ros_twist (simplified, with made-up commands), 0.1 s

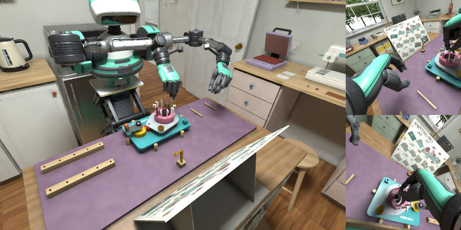R 467 52 181, 2 0 -100, 99 -11 2, 0, tips 15 39 124, 16 54 126, 6 45 64, -10 42 58, -21 41 52. L 519 253 177, 1 -47 -88, -88 41 -23, 31, tips 15 -24 124, 23 -69 125, 6 -70 125, -10 -40 66, -22 -39 60. Base. Camera 1005 -380 558, -64 52 -57, 61 79 4

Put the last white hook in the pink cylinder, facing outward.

right_twist: {linear: {x: 0.002, y: 0.001, z: -0.019}, angular: {x: 0.00, y: 0.00, z: 0.00}}
right_gripper: {position: 0.000}
right_thumb: {thumb_x: 0.000, thumb_y: 0.000, thumb_z: 0.000}
right_index: {index_x: 0.000, index_y: 0.000, index_z: 0.000}
right_middle: {middle_x: 0.000, middle_y: 0.000, middle_z: 0.000}
right_ring: {ring_x: 0.000, ring_y: 0.000, ring_z: 0.000}
right_little: {little_x: 0.000, little_y: 0.000, little_z: 0.000}
left_twist: {linear: {x: 0.000, y: 0.000, z: 0.000}, angular: {x: 0.00, y: 0.00, z: 0.00}}
left_gripper: {position: 0.031}
left_thumb: {thumb_x: 0.000, thumb_y: 0.000, thumb_z: 0.000}
left_index: {index_x: 0.000, index_y: 0.000, index_z: 0.000}
left_middle: {middle_x: 0.000, middle_y: 0.000, middle_z: 0.000}
left_ring: {ring_x: 0.000, ring_y: 0.000, ring_z: 0.000}
left_little: {little_x: 0.000, little_y: 0.000, little_z: 0.000}
cmd_vel: {linear: {x: 0.000, y: 0.000}, angular: {z: 0.00}}
